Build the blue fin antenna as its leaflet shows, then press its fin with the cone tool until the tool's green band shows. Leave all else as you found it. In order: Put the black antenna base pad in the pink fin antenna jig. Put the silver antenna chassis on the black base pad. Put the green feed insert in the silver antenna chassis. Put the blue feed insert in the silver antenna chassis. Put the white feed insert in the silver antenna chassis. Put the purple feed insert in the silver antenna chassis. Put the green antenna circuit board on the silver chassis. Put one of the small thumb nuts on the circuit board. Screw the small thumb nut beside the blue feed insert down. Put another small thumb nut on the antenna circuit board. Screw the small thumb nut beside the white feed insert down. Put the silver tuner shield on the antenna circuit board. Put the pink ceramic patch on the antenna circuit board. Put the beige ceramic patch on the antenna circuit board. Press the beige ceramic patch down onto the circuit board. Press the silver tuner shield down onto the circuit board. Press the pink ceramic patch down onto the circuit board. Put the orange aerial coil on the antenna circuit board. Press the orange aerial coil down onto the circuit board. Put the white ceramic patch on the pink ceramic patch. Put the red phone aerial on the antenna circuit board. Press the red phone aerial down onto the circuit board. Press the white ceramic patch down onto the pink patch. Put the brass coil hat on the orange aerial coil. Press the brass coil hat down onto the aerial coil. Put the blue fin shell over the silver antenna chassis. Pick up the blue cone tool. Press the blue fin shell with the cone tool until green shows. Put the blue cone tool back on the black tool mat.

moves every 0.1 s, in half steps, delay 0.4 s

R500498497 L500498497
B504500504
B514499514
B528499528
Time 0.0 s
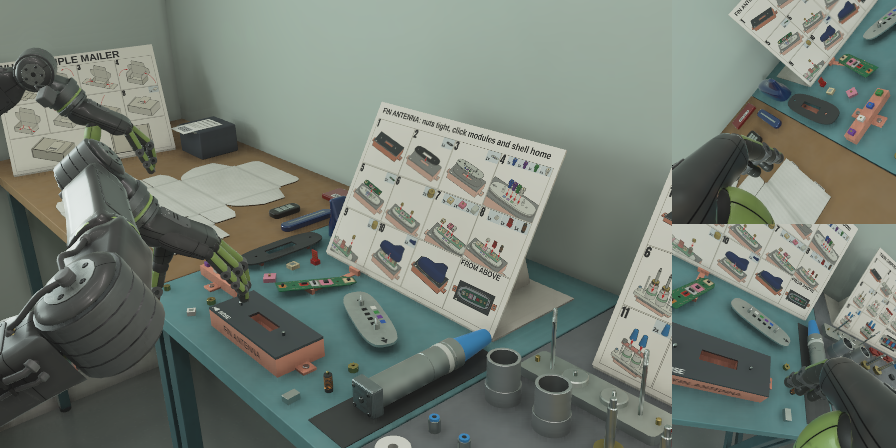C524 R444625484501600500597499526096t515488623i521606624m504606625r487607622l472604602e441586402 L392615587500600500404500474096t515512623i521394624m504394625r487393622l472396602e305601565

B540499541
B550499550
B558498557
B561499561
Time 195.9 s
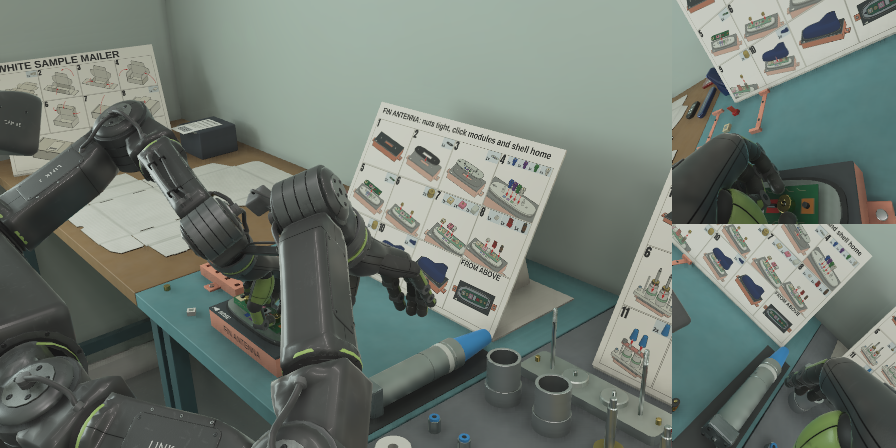C524 R503623457501600501569499573096t515488623i521606624m504606625r487607622l472604602e486609369 L467649505500600501458501409009t518470606i518436608m507456574r490460566l478460559e413586542

L497498500
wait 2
Lt500495500i501505500
hold
Li501505500
Li500500499
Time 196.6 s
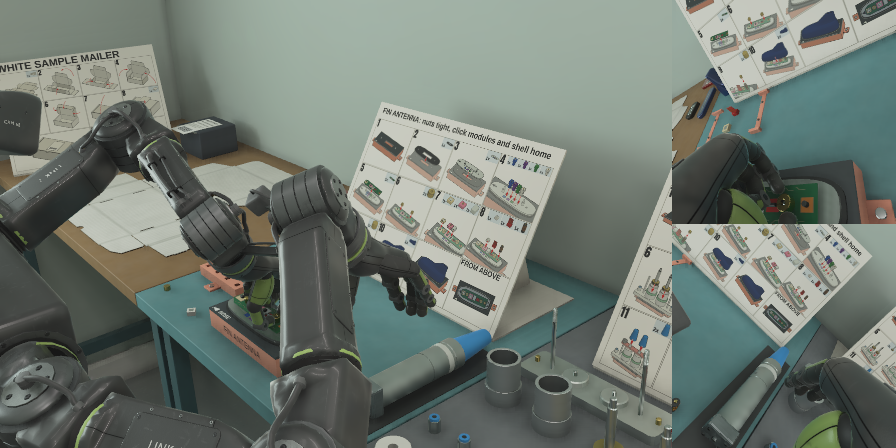C524 R503623457501600501569499573096t515488623i521606624m504606625r487607622l472604602e486609369 L467649504499600501458501409009t518470606i518436608m507456574r490460566l479461560e414586542

Lt500497497i501507496m500500499r500500499l500500499
Lt501489493i502514491m500500497r500500497l500500498
L498498501498502501500t502482489i504520487l501500497
L500498500498528501500m500500497r500500497
L500498500500558500500t502481489i504520488m500500497r500500497l501499497
L500498500500572500500m500500497
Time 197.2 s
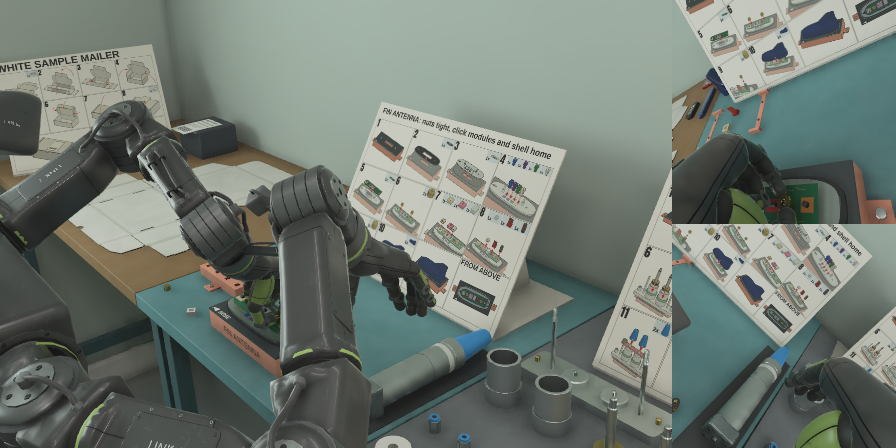C524 R503623457501600501569499573096t515488623i521606624m504606625r487607622l472604602e486609369 L467649504499600501458501409002t518465606i518440608m507456574r490460566l479461559e414586542

L502498499498576501500t500481488i505520487m500500497r500500497l500500498
L502500499498580501500m500500497r500500497l500500498e452518557
L502500499497580500500
L500500500499554498500i505520486m500500497r500499497l500499498
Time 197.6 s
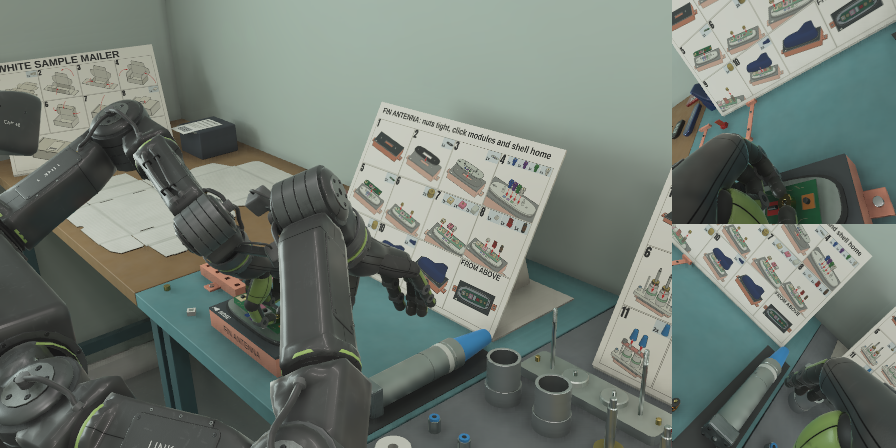C524 R503623457501600501569499573096t515488623i521606624m504606625r487607622l472604602e486609369 L467648505499600501435500424002t521465606i518441608m507456569r491460562l479460556e408587549

hold
hold
Lt496481487m500499498r499499499l500499499
Lt498485491i504517488
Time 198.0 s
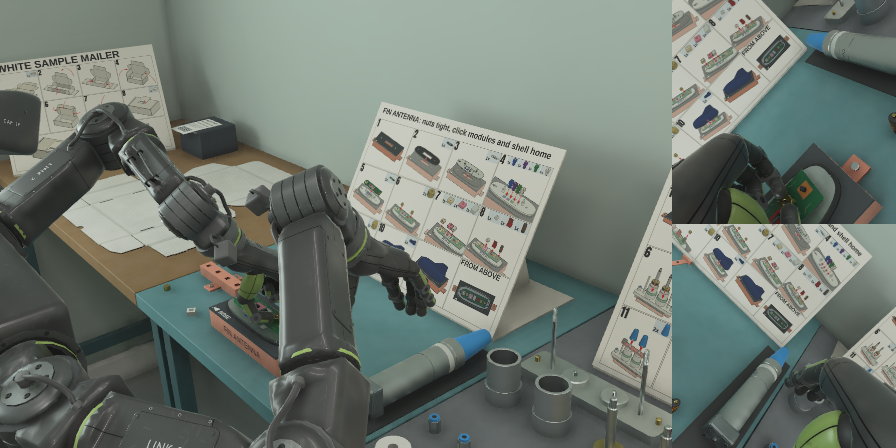C524 R503623457501600501569499573096t515488623i521606624m504606625r487607622l472604602e486609369 L468648505499600501405499470001t522465606i518441609m507456566r491460559l479460553e400591560

Lt498494497i501507496m500500499r500499500
Lt500501500i500499500m500501501r501501500l500501501
Lt500504501i499497500
L499500498t500505501i499495500
Lt497513500i498485499m500500505r500501502l501501502
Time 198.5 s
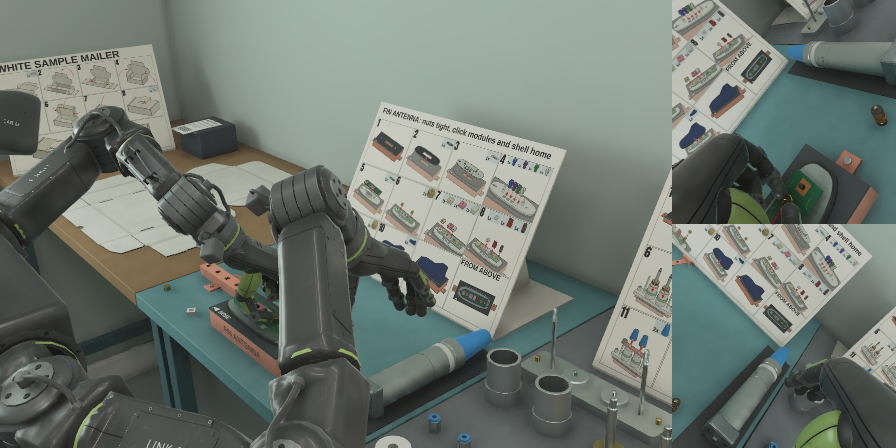C524 R503623457501600501569499573096t515488623i521606624m504606625r487607622l472604602e486609369 L468648505499600501404500474002t523465606i518441609m507455563r490459557l478459552e399592560

Lt496510500i499488499m500500506r499499505l501502503
Lt495508500i499492499m500501507r499499505l500501505
Lt497503500m499500506r499501504l500500504
Li500501500r500502503
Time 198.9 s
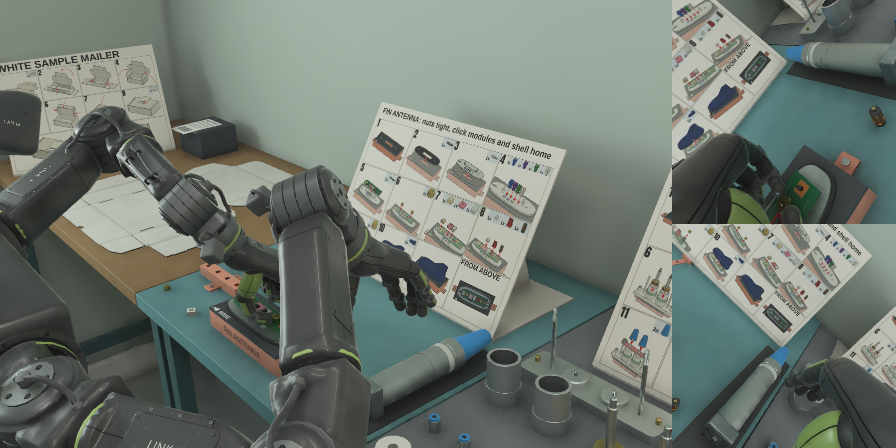C524 R503623457501600501569499573096t515488623i521606624m504606625r487607622l472604602e486609369 L468649504499600501403499474007t523469607i518437609m507456564r491460557l478460552e400592560

L498496501r500501503l500500502
L499482498500498500500t499500500m500500501
L498468494500496500500l500500502
L501468477500492500500r500499501
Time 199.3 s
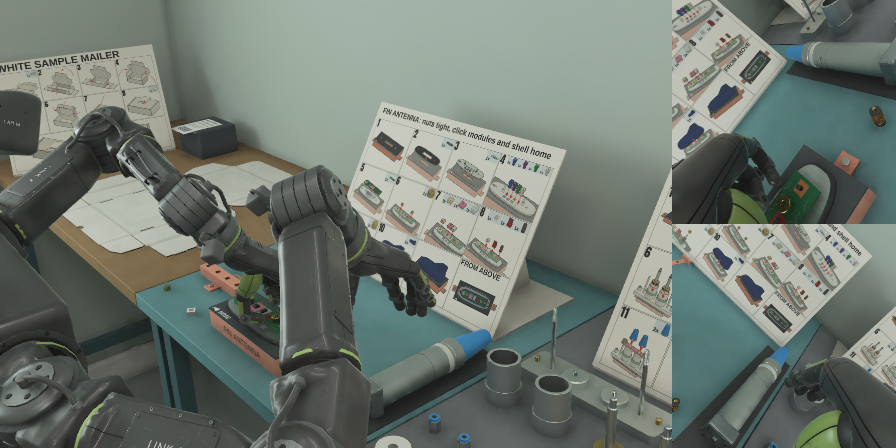C524 R503623457501600501569499573096t515488623i521606624m504606625r487607622l472604602e486609369 L468649505499600501404499474022t518478607i516427608m506457572r490460563l479461557e399592560

L505478459500486500500
L511496437500478500500e551474438
L514510421499470498500
L515522412499466498500
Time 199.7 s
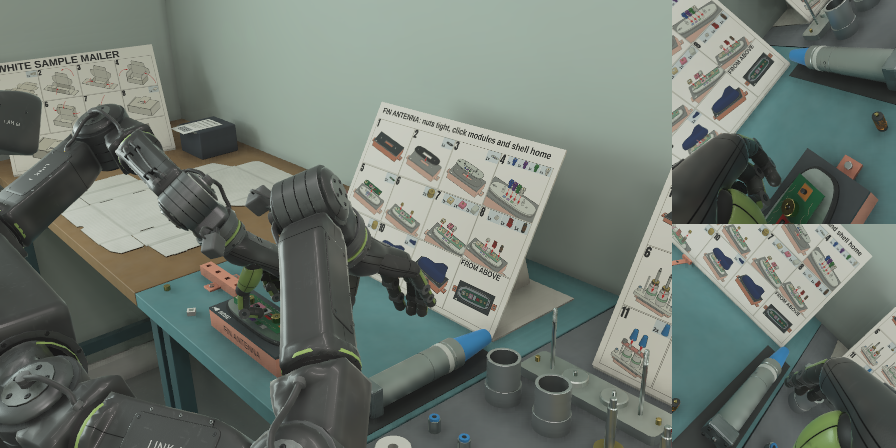C524 R503623457501600501569499573096t515488623i521606624m504606625r487607622l472604602e486609369 L468645504499600501404499471022t517479607i517428608m506457574r490460565l478461559e401589558

L514530413499464498500e578524406
L512538425499466498500e569538415
L509544441499474498500e551536428
L505542466499484498500e534538455
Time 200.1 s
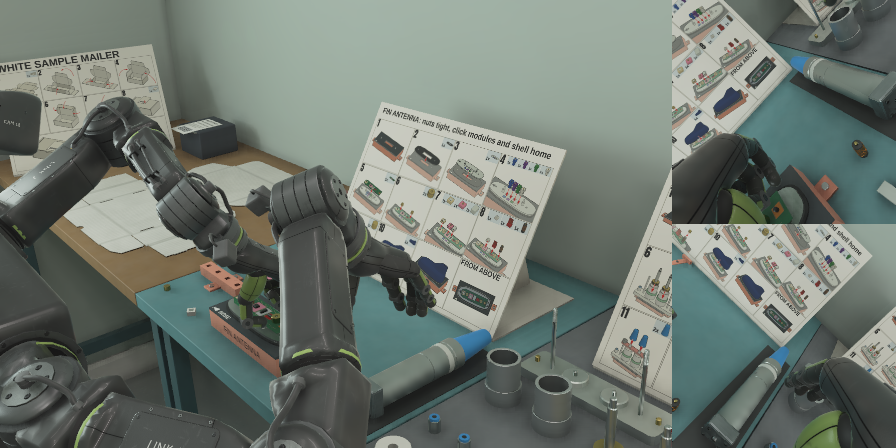C524 R503623457501600501569499573096t515488623i521606624m504606625r487607622l472604602e486609369 L471645489499600500411499455021t517479607i517428608m506457574r490460566l478461560e414585541

L499536486500492500500e524548485
L498520497
L498508501
L498500501
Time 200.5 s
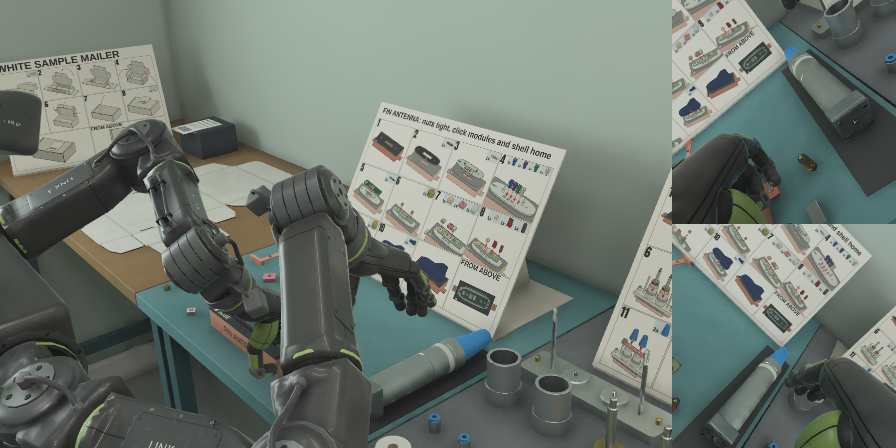C524 R503623457501600501569499573096t515488623i521606624m504606625r487607622l472604602e486609369 L474654474500600500423500436021t517479607i517428608m506457574r490460566l478461560e425593527

hold
hold
L496506501
L496516501
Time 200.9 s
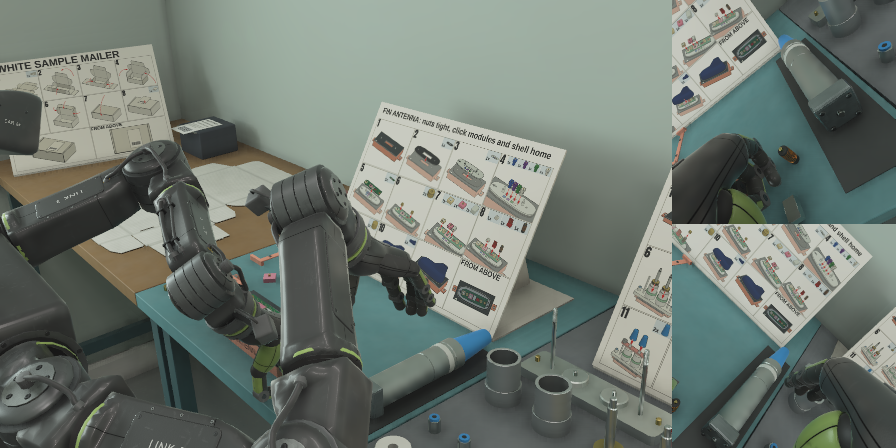C524 R503623457501600501569499573096t515488623i521606624m504606625r487607622l472604602e486609369 L474658473500600500425500434021t517479607i517428608m506457574r490460566l478461560e427597527

L496516501
L497510500e506520501
Le504518502
L498500501
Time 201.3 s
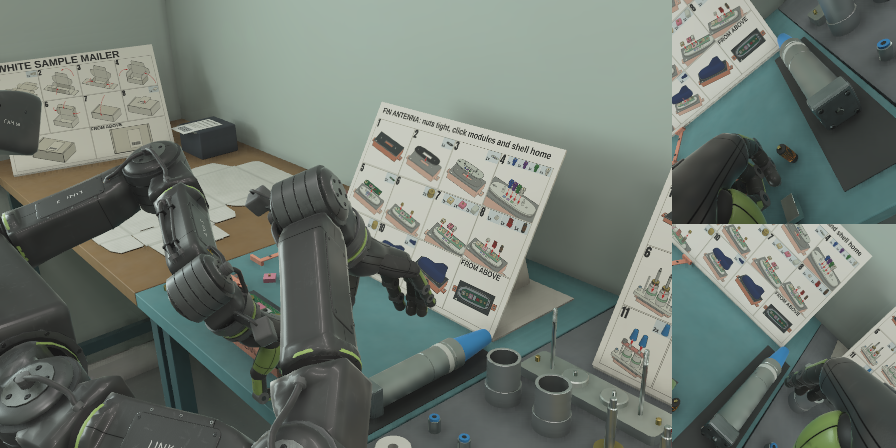C524 R503623457501600501569499573096t515488623i521606624m504606625r487607622l472604602e486609369 L474660473500600500424500434021t517479607i517428608m506457574r490460566l478461560e427598527

hold
hold
hold
hold
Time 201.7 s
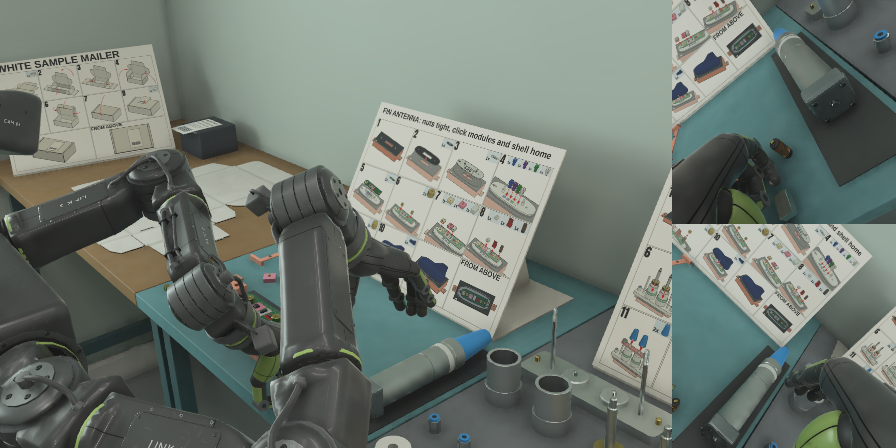C524 R503623457501600501569499573096t515488623i521606624m504606625r487607622l472604602e486609369 L474661473500600500424500435021t517479607i517428608m506457574r490460566l478461560e427601527

Lt501495500i501505500
hold
Li501505500
Lt500498500i500505500
Lt500499500i500505500
Lt500498500i500505500
Lt500497500i501505500
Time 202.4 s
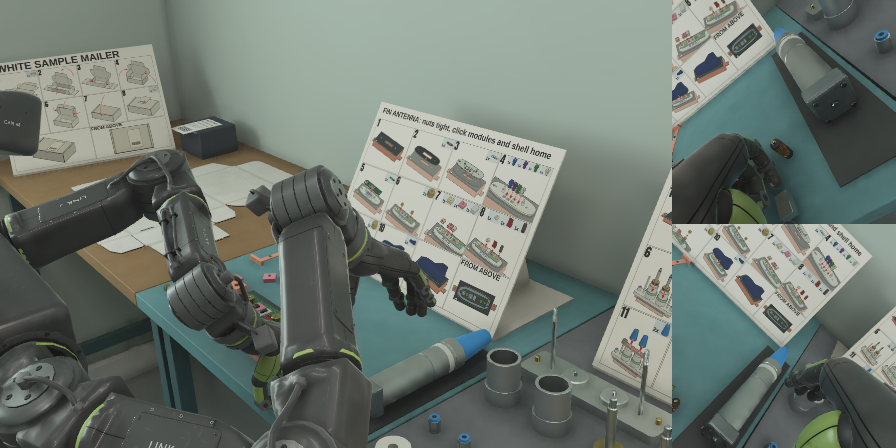C524 R503623457501600501569499573096t515488623i521606624m504606625r487607622l472604602e486609369 L474661473500600500424500435015t517475607i517432608m506457574r490460566l478461560e427601527

Lt500496500i501505500
Lt500500499i500501499
Lt500498498i500503498m500500499r500500499l501500499
Lt501496498i501505497m500500497r500500497l501500497
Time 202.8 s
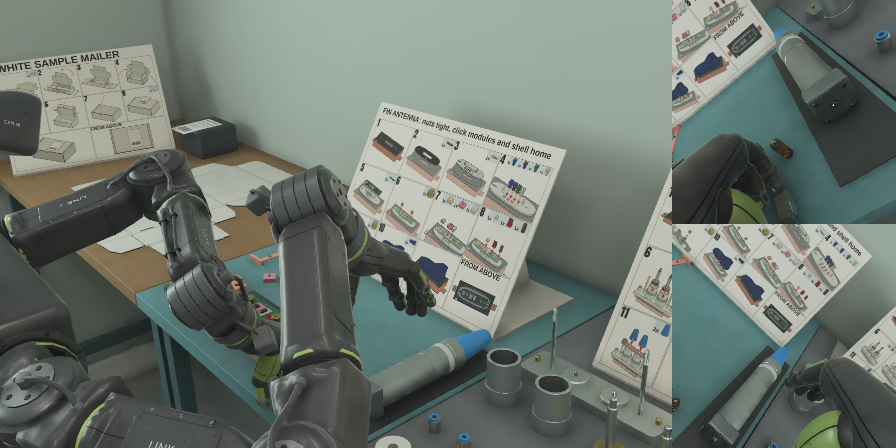C524 R503623457501600501569499573096t515488623i521606624m504606625r487607622l472604602e486609369 L474661473500600500424500435011t517473607i518437608m506457574r490460566l478461560e427601527

Lt501495498
L497496500t500495498i501506497m500500497r500500497
L497490500m500500497r500500497l501500497
L498482501m500500497
